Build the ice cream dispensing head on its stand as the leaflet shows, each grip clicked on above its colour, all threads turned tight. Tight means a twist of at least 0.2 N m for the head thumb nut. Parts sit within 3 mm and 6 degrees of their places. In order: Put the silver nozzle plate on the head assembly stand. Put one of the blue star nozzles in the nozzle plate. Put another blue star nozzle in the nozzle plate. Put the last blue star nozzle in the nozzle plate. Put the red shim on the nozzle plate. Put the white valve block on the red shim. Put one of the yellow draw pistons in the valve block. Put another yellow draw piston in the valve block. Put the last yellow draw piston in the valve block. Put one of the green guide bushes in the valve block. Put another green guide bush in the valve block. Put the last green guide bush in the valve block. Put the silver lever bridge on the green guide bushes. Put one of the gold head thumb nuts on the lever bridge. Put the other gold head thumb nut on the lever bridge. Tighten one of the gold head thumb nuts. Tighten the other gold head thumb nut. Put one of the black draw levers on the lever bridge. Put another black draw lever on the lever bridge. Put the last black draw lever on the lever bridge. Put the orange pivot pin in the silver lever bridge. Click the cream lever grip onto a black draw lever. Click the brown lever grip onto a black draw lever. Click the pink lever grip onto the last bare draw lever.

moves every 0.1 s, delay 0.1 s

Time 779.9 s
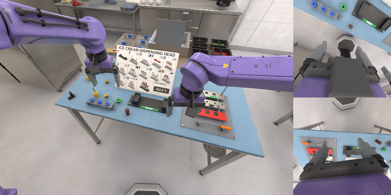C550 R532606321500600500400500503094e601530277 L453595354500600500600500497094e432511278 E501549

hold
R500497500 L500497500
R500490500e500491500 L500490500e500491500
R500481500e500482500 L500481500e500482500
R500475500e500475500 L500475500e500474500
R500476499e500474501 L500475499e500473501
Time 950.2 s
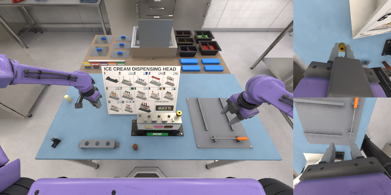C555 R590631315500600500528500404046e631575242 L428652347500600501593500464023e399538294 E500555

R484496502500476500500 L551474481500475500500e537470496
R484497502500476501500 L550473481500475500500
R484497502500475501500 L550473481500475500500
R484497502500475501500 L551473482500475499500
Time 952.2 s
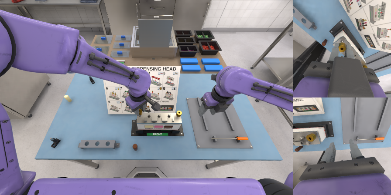C555 R564624319501600500599499515046e626563263 L489629323500600500577500563023e449513282 E500555

R484497502500475500500
R484496502500475500500
R484496502500475500500
R484496502500476501500
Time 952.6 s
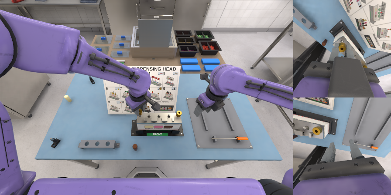C555 R559624320501600500591500542046e624562268 L489629323500600500577500563023e449513282 E500555

R484496502500476501500
R484496502500475500500
R484497502500475500500
R484497502500475500500
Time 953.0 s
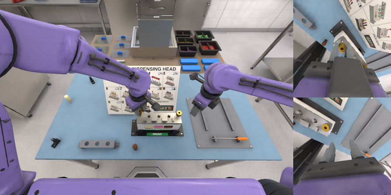C555 R553622321500600500575500566046e622560273 L489629323500600500577500563023e449513282 E500555

R484496502500476500500
R484496502500476500500
R484496502500476500500
R485496502500475500500e492502513
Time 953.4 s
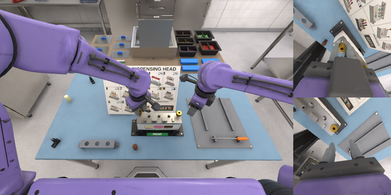C555 R548621321500600500553500585046e619559277 L489629323500600500577500563023e449513282 E500555

R485496502500475500500
R485497502500475501500
R484497502500476501500
R484498502500476501500
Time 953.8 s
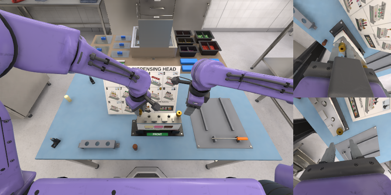C555 R543620322501600500527500596046e616559282 L489629323500600500577500563023e449514282 E500555

R484505501500477500500
R486513501500479500500
R490522501500485500500e495516510
R495526501e499521506
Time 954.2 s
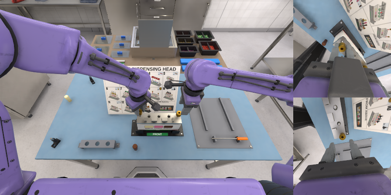C555 R538621323500600500500500600046e613560286 L489629323500600500577500563023e449514282 E500555

R499520500e500518503
R500511500501499500500
hold
hold
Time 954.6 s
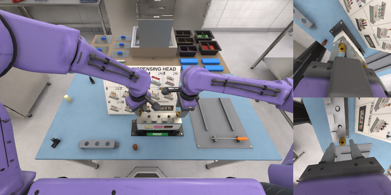C555 R537628323500600500493500600046e612565288 L489629323500600500577500563023e448513282 E500555

R500500499500500500500
hold
R500504500 L500501500
R500511500e500512501 L499504501
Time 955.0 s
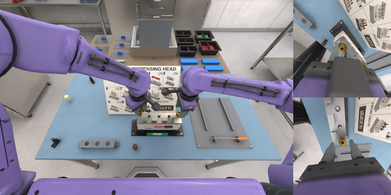C555 R537628323500600500492500600046e612565288 L489629323500600500577500563023e449513282 E500555

R500516500e499516502 L499507501
R500516500e502518500 L499509501
R500512500 L500509501
R500507500 L500511500
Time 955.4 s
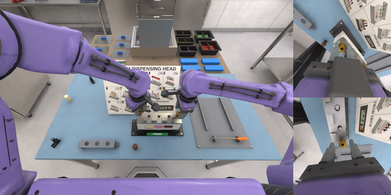C555 R537632323500600500492500600046e612569288 L489631324500600500577500563023e449514283 E500555

L500509500
hold
hold
hold
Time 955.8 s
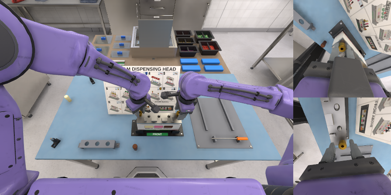C555 R537634323500600500492500600046e612571288 L489634324500600500577500563023e450516284 E500555

R500500500499500500460
R500500500499500500460
R500500501500500500463
L499502499
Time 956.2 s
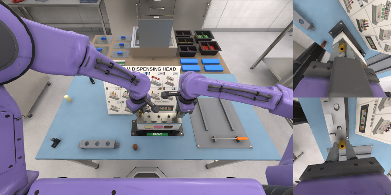C555 R537634323500600500493500600023e612571288 L489634324500600500577500563023e450516284 E500555

hold
R499500499
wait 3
R499501499500503500500 L499501499500503500500
R499501499500522500500 L500501499500521500500
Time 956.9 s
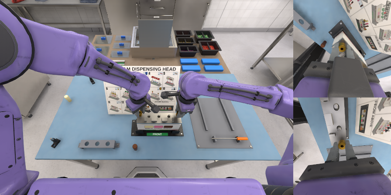C555 R537634323500600500492500600023e612571288 L489634324500600500577500563023e450516284 E500555

R499501499500543500500 L500501499500543500500e479507514
R499501499500560500500 L499501499500560500500
R499501499500566500500e498491501 L499501500499566500500
R499501499500568500500 L499501500499568500500
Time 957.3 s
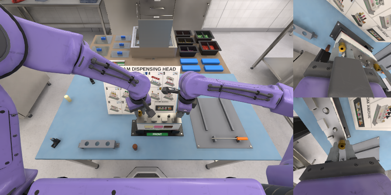C555 R537634323500600500529500596023e612569288 L489634324500600501595500531023e445517287 E500555

R499501499500569500500 L499501500499568500500
R499501499500569500500e499490500 L499501500499569500500e468520520
R499501499500569500500 L500501500499569501500
R499501499499569500500 L500501499500569501500e469525519
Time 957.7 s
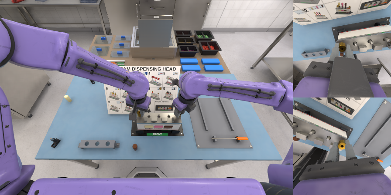C555 R537634323500600500588500547023e612565288 L489634324500600501589500455022e435522293 E500555

R499501499499569500500 L500501499500569500500
R499501499499569500500e497489501 L500501499500568500500
R499501499500569500500 L500501499500568500500
R499501499500569500500 L500501499500569500500
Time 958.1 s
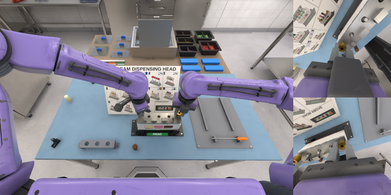C555 R537634323500600500596500471023e611561288 L489634324500600501531501405022e425530299 E500555

R499501499500569500500e496487500 L500501499500569500500e479528512
R499501499500568500500 L500501499500569500500
R500501499499568500500e496488500 L500501499500569500500
R500501499499568500500 L500501499500569500500
